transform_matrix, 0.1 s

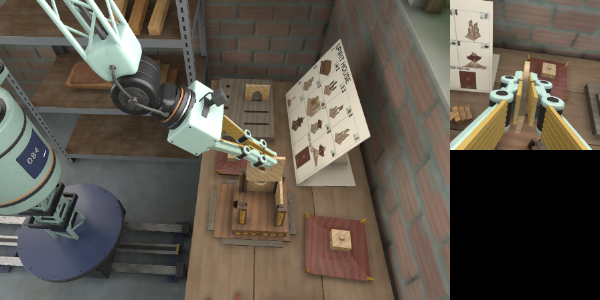R 870 -134 305, 76 0 -65, 0 -100 -1, 7. Camera 812 -578 941, -5 59 -81, 100 6 -2
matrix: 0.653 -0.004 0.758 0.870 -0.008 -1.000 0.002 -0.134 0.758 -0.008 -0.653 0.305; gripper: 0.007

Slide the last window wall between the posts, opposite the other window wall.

matrix: 0.651 -0.012 0.759 0.871 -0.009 -1.000 -0.007 -0.170 0.759 -0.002 -0.651 0.298; gripper: 0.000
